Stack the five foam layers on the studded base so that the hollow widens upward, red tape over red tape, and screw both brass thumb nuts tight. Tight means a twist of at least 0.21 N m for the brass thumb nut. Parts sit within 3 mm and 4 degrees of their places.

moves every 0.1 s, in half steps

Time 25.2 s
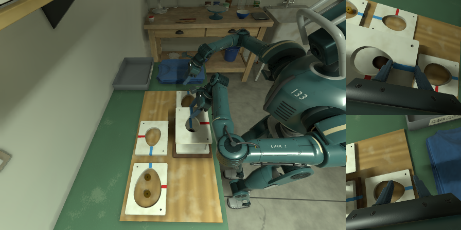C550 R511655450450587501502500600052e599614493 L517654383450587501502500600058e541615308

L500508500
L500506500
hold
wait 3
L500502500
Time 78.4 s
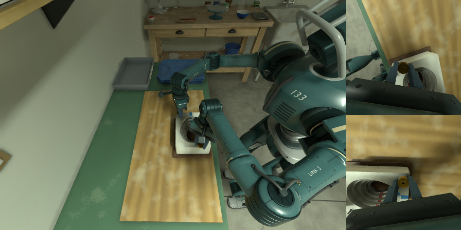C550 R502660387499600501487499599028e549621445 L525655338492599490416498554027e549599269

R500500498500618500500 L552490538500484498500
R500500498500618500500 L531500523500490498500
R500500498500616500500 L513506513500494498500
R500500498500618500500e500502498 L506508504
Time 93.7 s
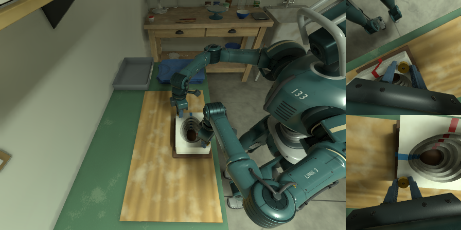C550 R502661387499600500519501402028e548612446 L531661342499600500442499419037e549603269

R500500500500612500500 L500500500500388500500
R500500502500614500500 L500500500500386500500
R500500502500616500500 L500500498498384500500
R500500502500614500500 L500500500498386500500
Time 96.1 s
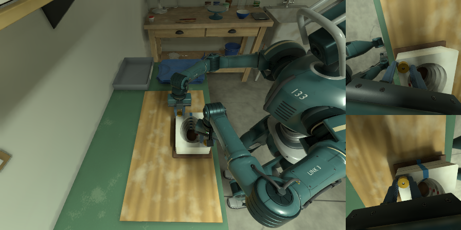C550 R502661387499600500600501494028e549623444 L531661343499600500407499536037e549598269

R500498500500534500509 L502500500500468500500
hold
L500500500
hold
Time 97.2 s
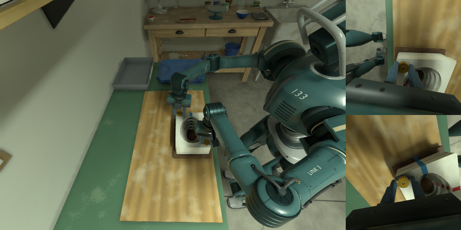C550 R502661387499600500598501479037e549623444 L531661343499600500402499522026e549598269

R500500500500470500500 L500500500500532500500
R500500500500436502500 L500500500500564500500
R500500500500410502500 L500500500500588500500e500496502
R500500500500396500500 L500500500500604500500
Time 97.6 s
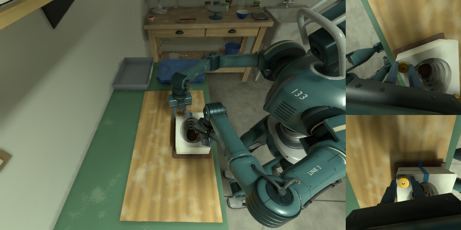C550 R502661387499600500596501529037e549622444 L531661343499600501425499566026e549598269

R500500500498388500500 L500500500500614500500
R500500500498386500500 L500500500500614500500
R500500500498386500500 L500500500500614500500
R500500500500386500500 L500500500500616500500
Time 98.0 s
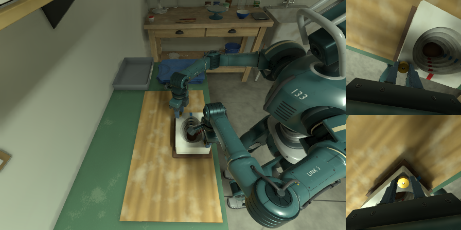C550 R502661387500600499543501590037e549620445 L531661342499600500499499600026e549600269

R500500500500386500500 L500500500500614500500e500498500
R500500500498384502500 L500500500500614500500
R500500500498386500500 L500500500500614500500
R500500500500388500500 L500500500500614500500
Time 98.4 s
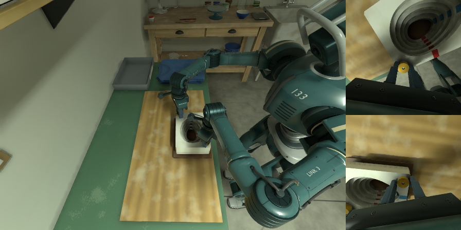C550 R502661387501600499461501592037e549618446 L531661342499600500574500567026e549600269

R500500500500386500500 L500500500500614500500
R502500500498384500500 L500500500500614500500
R500500500498386500500 L500500500500614500500e500500500
R500500500498386502500 L500500500500616500500
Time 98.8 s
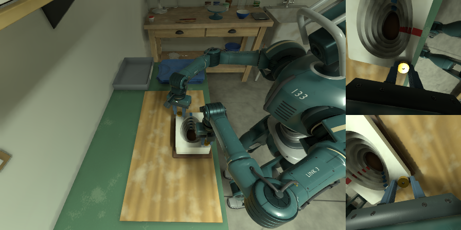C550 R502661387501600500409501542037e548616445 L531661342499600500600501500026e549601269

R500500500498386502500 L500500500500614500500
R500500500500384500500 L500500500500616500500
R500500500500386500500 L500500500500614500500e500496502
R500500500498386500500 L500500500500616500500
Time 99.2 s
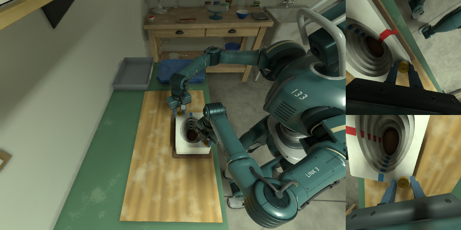C550 R502661387501600501413501451037e548614445 L531661342499600500558501419026e549601269

R500500502498386500500 L500500500500614500500
R500500500500386502500 L500500500500614500500
R500500500500386502500 L500500500500614500500
R500500500500386500500 L500500500500614500500
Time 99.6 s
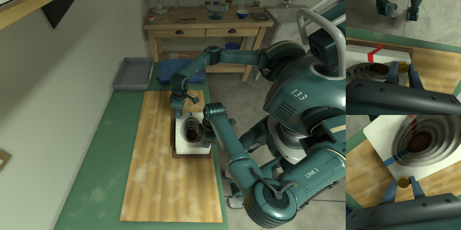C550 R502661387499600501479501402037e548613446 L531661342499600500478500402026e549602269

R500500500498386500500 L500500500500614500500e500498500
R500500500498392500500 L500500500500610500500
R500500500500412500500 L500500500500588500500
R500500498500438500485 L500500500500560500515
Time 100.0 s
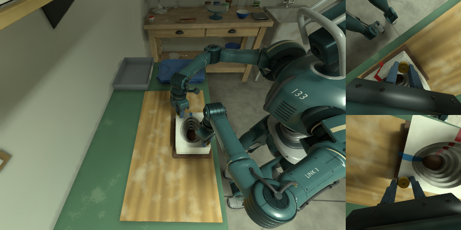C550 R502661387499600501548501412036e548612446 L531661342499600500420499441026e549602269

R500500498500466500500 L500500500500534500511
hold
hold
hold
hold
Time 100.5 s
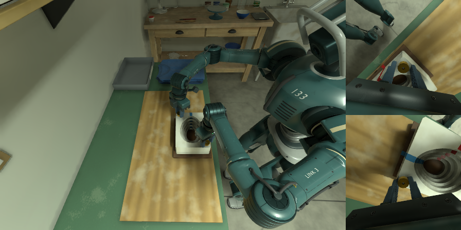C550 R502661387499600501556501417027e548612446 L531661342499600500414499448037e549603269

R500500500500530500490 L500500500500468500500
R500500500500564500500 L500500500500436500500
R500500500500590500500 L500500500498410500500
R500500500500604500500 L500500500498396500500e498494506
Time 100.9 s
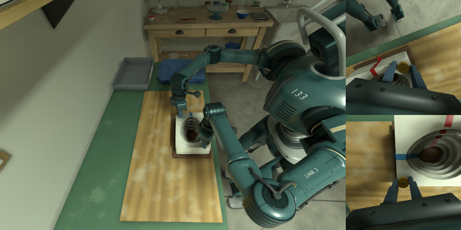C550 R502661387499600501510501400027e548612446 L531661342499600499450499413037e549603269

R500500500500614500500 L500500500498386500500
R500500500500614500500 L500500500500386500500
R500500500500616500500 L502500500500386500500
R500500500500614500500 L502500500498386500500e500490500
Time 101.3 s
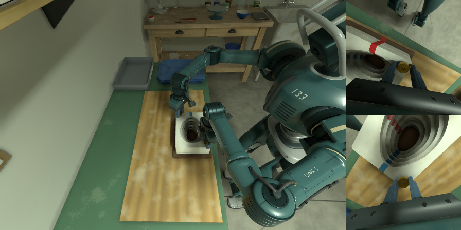C550 R502661387499600501440500420027e548614446 L531661343500600499521499402037e548602270

R500500500500614500500 L500500500498386500500
R500500500500614500500 L498500500498386502500
R500500500500616500500 L500500500500386502500
R500500500500616500500 L500500500500386500500
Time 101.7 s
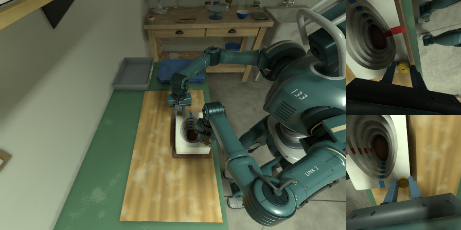C550 R502661387499600500400499502027e548615446 L532661343500600499591499459037e548601270

R500500500500614500500 L500500500500386500500
R500500500500614500500 L500500500498384500500e500490502
R500500502500614500500e502512500 L500500500498384500500
R500500500500614500500 L500498500500386500500
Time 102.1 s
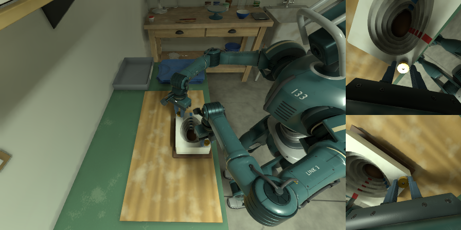C550 R502661387499600500434499576027e549617446 L531661343501600500591499542037e548600270

R500500500500616500500 L500500498500386502500
R500500500500614500500 L500500500498386502500
R500500500500614500500 L500500500498386500500
R500500500500616500500 L500500500500384500500
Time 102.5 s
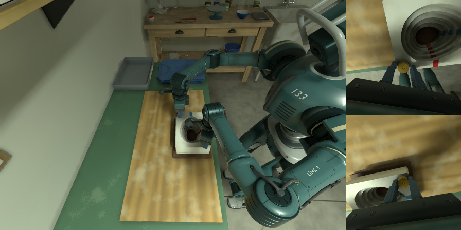C550 R502661387499600500513500599027e549619445 L531661342501600501530499595037e549599269

R500500500500616500500 L500500500500384500500e502492498
R500500500500614500500 L500500502498386500500
R500500500500614500500 L500500502498388500500
R500500500500614500500 L500500500498386500500
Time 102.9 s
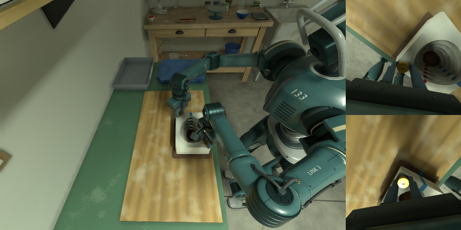C550 R502661387499600501583501556027e549621445 L531661343500600501448499586037e549598269

R500500500500614500500e500498500 L500500498498384502500
R500500500500610500500 L500500500498392502500
R500500500500588500500 L500500500500412500500
R500500500500562500515 L500500500500438500484
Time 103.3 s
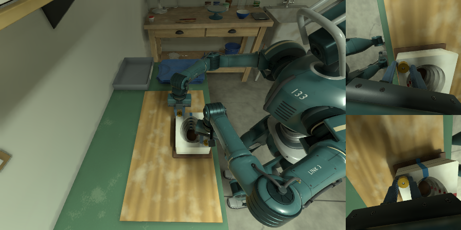C550 R502661387499600501599501489027e549621444 L531661342499600501405499531037e549598270

R500500500500532500510 L500500500500468500500
hold
R500500500500502500500
L500500500500500500500
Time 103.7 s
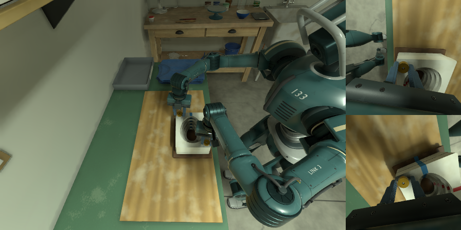C550 R502661387499600501598501479037e549622444 L531661342499600500403499522027e549597270

L500500500500500500492
hold
L500500500500500500504
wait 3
R500500502498470500500 L500500500500530500500e500496502
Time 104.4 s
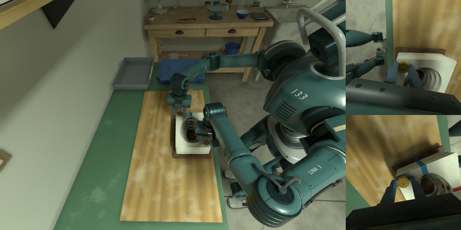C550 R502661387499600501598501481037e549622444 L531661342499600500403499524026e549597270

R500500502498436500500 L500500500500564500500
R500500500500410500500 L500500500500590500500
R500498498500394502500 L500500500500606500500
R500500498498388502500 L500500500500612500500
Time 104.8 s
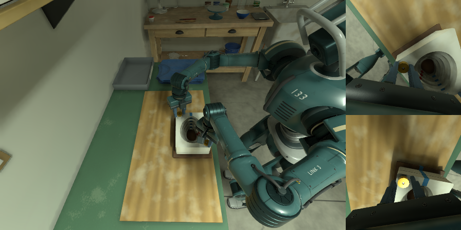C550 R502661387499600500588501548037e549620445 L531661342499600500441499581026e549598269

R500500500498388500500 L500500500500612500500e500500500
R500500500498386500500 L500500500500614500500
R500500502500384500500 L500500500500616500500
R500500502500386500500 L500500500500614500500
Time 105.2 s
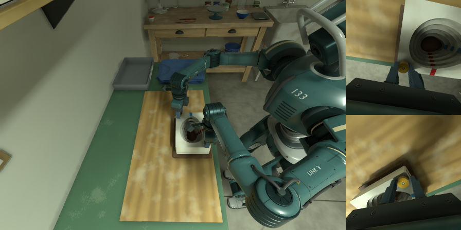C550 R502661387500600499533501594037e549618446 L531661342499600500510500600026e549599269

R500500500498386500500 L500500500500614500500
R500500500498388500500 L500500500500614500500e500498500
R500500500498386502500 L500500500500616500500
R500500500498386502500 L500500500500614500500
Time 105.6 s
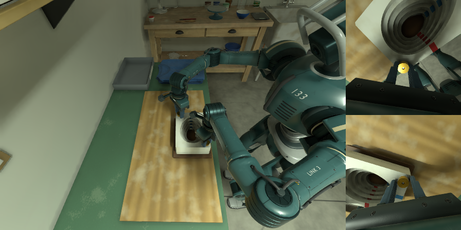C550 R502661387501600499452501588037e549616446 L531661342499600500581500559026e549599269

R500500500500384500500 L500500500500614500500
R500500500500386500500 L500500500500614500500
R500500500498386500500 L500500500500614500500
R500500500498386500500 L500500500500614500500e500496502
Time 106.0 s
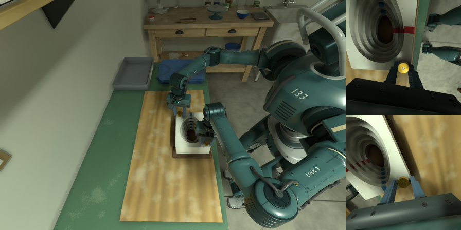C550 R502661387501600500401501512037e548615446 L531661342499600500595501469026e549601269

R500500500500386502500 L500500500500616500500
R500500500500386502500 L500500500500616500500
R500500500498386500500 L500500500500614500500
R500500500498386500500 L500500500500614500500
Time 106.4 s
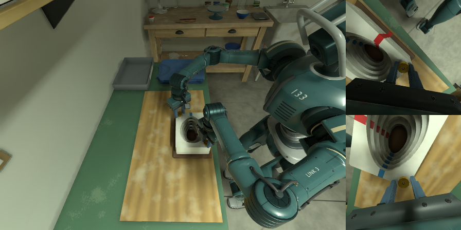C550 R502661387501600501425501434037e548614446 L531661342499600500540501409026e549601269

R500500500500386500500 L500500500500614500500
R500500500500384500500 L500500500500614500500e500498500
R500500500498386500500 L500500500500614500500
R500500500498388502500 L500500500500614500500
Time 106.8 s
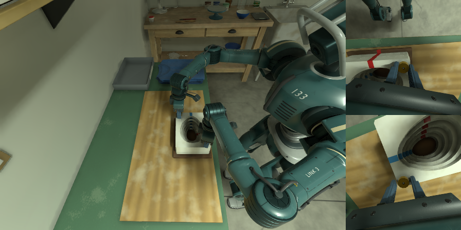C550 R502661387500600501489501401037e548612446 L531662342499600500468500405026e549601269

R500500500498390502500 L500500500500610500500
R500500500500410500500 L500500500500590500500
R500500500500438500486 L500500500500562500515
R500500500500468500500 L500500500500532500511
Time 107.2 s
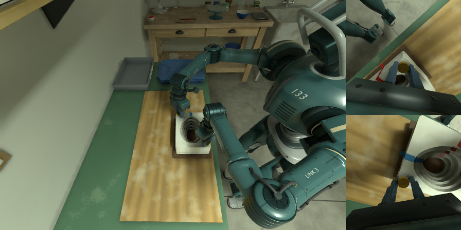C550 R502661387499600500554501416029e548612446 L531662342499600500416499446033e549602269

L500500500500512500500
R500500500500498500493
R500500500500500500500
hold
hold
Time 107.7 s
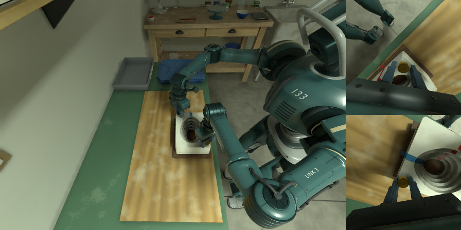C550 R502661387499600500556501417027e548612447 L531662342499600500414499448037e549602269

R500500500500530500500 L500500500500470500500e500492502
R500500500500562500500 L500500500500436500500
R500500500500588500500 L500500500498410500500
R500500500500602500500 L500500500498394500500
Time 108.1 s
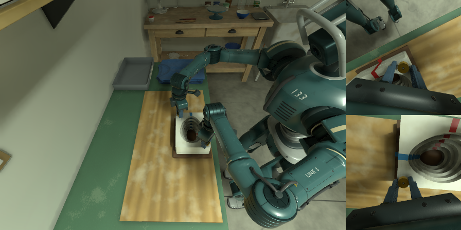C550 R502661387499600500529501404027e548612446 L531662342499600500434499425037e549601269

R500500500500608500500 L500500500498388500500
R500500500500612500500 L502500500500386500500
R500500500500612500500 L502500500500386502500e500492502
R500500500500612500500 L500500500498384502500
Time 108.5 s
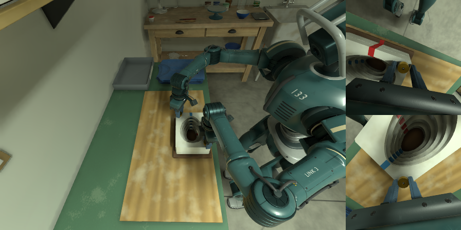C550 R502661387499600501443500418027e548613446 L532662342499600499521499402037e548601270

R500500500500612500500 L500500500498386500500
R500500500500612500500 L500500500500386500500
R500500502500612500500 L500500500500386500500
R500500500500610500500 L500500500500386500500e500494502
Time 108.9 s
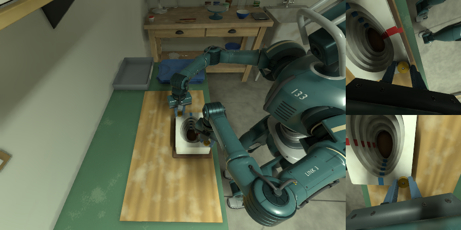C550 R502661387499600501401499486027e548614446 L532662342501600499587499450037e548601270

R500500500500610500500 L498500500500386500500
R500500500500608500500 L498500500498384502500
R500500500500588500500 L500500500498386500500
R500500500500562500500 L500500500500386500500e502490500
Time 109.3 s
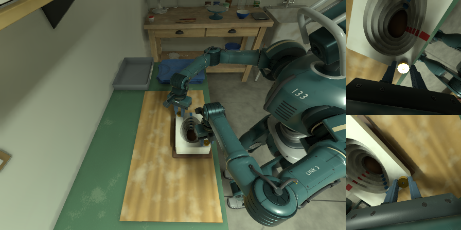C550 R502661387499600501418499557026e548615446 L531662343501600500595499532037e548600270

R500500500500532500500 L500500500500386500500
L502500500498384500500
L500498500498386500500
R500500500500500500500 L500500500498386502500
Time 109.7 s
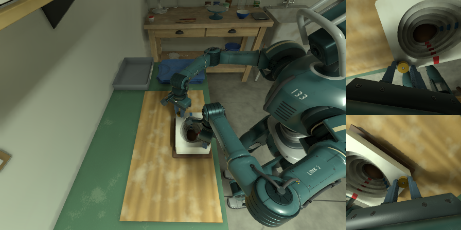C550 R502661387499600501427499568026e548616446 L531661343501600501540499592037e549598270

L500500500498384502500
L500500500500384500500
L500500500500388500500e502488498
L500500500498386500500
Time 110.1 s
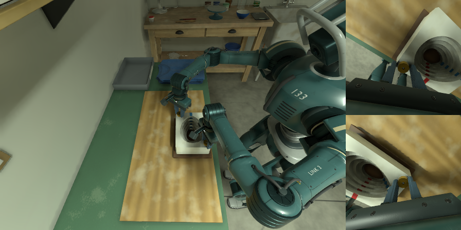C550 R502661387499600501427499568026e548616446 L531662342500600501458499591037e549597269

L500500500498386500500
L500500500498390500500
L500500500500412502500
L500500500500438500486
